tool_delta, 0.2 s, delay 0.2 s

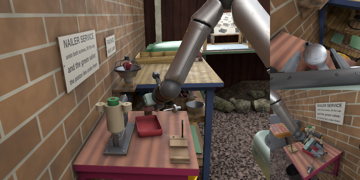R 36 382 919, -34 57 75, 91 0 41, 76. Camera 441, -2 32 95, 100 6 0

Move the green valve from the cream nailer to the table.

R518487434505500495500
